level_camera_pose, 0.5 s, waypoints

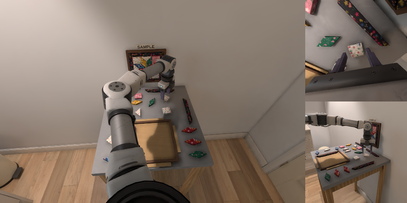R 79 595 638, 0 100 1, 58 -1 82, 57. Base. Head -4 46. Camera 634, 0 72 70, 100 0 0
R520649409500600501558499582057 B500500500 E500500

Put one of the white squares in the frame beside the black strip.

R520653410500600501556499583057 B499501500
